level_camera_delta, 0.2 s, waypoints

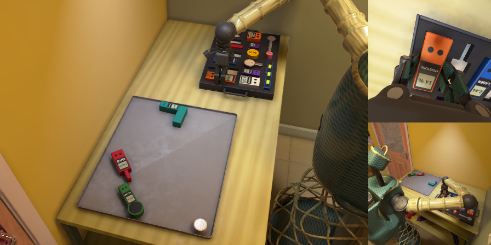R 168 1043 1259, 0 100 0, 24 0 97, 55. Base. Camera 1899, 0 73 68, 100 0 0

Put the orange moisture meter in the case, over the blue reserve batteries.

R500500500500499499503 B500500500
